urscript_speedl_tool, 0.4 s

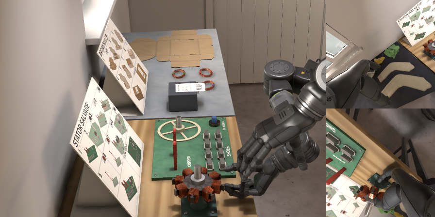R 141 859 1233, -100 0 2, 0 100 0, 45, tips 15 17 124, 24 77 125, 6 77 125, -10 40 66, -21 39 60. L 183 579 864, 1 100 0, 100 -1 2, 96, tips 15 12 123, 21 -106 124, 4 -106 125, -13 -107 122, -28 -104 102. Base. Camera 939, -2 45 89, 100 5 0

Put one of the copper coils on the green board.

speedl(in_tool([0.000, -0.001, 0.071, 0.00, 0.00, 0.00]), a=5) # right
rq_move(139) # right
set_thumb([0.000, 0.006, 0.000]) # right
set_index([0.000, -0.006, 0.000]) # right
set_middle([0.000, -0.005, 0.000]) # right
set_ring([0.000, 0.000, 0.000]) # right
set_little([0.000, 0.000, 0.000]) # right
speedl(in_tool([0.000, 0.000, 0.000, 0.00, 0.00, 0.00]), a=5) # left
rq_move(0) # left
set_thumb([0.000, 0.000, 0.000]) # left
set_index([0.000, 0.000, 0.000]) # left
set_middle([0.000, 0.000, 0.000]) # left
set_ring([0.000, 0.000, 0.000]) # left
set_little([0.000, 0.000, 0.000]) # left
set_base([0.000, 0.000, 0.000])
